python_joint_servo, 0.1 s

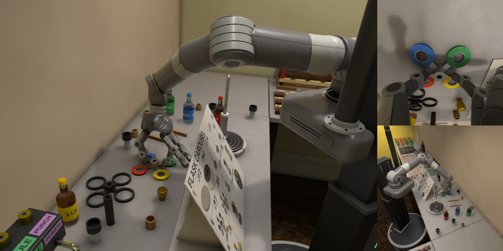R joints -86 77 -55 89 61 80 108, 392 486 35, -20 14 -97, -64 -77 3, 52, tips 0 -39 176, 30 125 157, 0 36 178, -30 124 157. Torso joints 839. Base. Camera -480 758 660, 80 -37 -47, -40 -91 3
arm.servo_j([-1.501, 1.343, -0.969, 1.562, 1.060, 1.403, 1.886])
arm.gripper.move(0.052)
arm.move_thumb(0.000, -0.039, 0.176)
arm.move_index(0.030, 0.125, 0.157)
arm.move_middle(0.000, 0.036, 0.178)
arm.move_ring(-0.030, 0.124, 0.157)
torso.move(0.839)
base.move(0.000, 0.000, 0.000)

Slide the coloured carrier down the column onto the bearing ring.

arm.gripper.move(0.041)
arm.move_thumb(0.000, -0.031, 0.176)
arm.move_middle(0.000, 0.028, 0.178)
